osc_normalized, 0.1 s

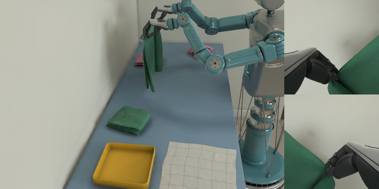R 719 -126 425, 61 1 -79, 79 1 61, 0, tips 15 37 125, 22 51 126, 4 50 127. L 717 146 423, 61 1 -79, -79 -1 -61, 0, tips 15 -38 125, 22 -51 126, 5 -50 126. Base. Camera 441 1649 966, 18 -84 -52, -98 -18 -4

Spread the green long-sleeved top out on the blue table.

[0.000, 0.000, 0.000, 0.000, 0.000, 0.000, 1.00, 0.000, 0.000, 0.000, 0.000, 0.000, 0.000, 0.000, 0.000, 0.000, 0.000, 0.000, 0.000, 0.000, 0.000, 0.000, 1.00, 0.000, 0.000, 0.000, 0.000, 0.000, 0.000, 0.000, 0.000, 0.000, 0.000, 0.000, 0.000]
